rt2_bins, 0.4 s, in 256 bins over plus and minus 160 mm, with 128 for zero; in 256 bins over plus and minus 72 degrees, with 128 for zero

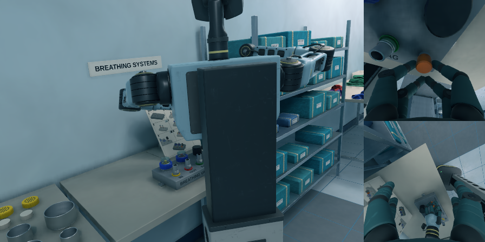R 434 -243 295, 0 0 -100, -99 -13 0, 112, tips 19 -66 131, 19 66 131, -19 66 131, -19 -66 131. L 344 -32 81, -15 -23 -96, 84 -55 0, 25, tips 19 20 131, 19 -21 131, -19 -4 131, -19 7 131. Base. Camera -741 212 525, 96 -10 -25, -12 -99 -9

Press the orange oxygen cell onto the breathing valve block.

0 128 128 128 128 128 128 0 128 128 128 128 128 128 128 128 128 128 128 128 128 128 125 128 128 128 239 128 102 108 128 159 92 128 156 87 128 100 89 128 128 128
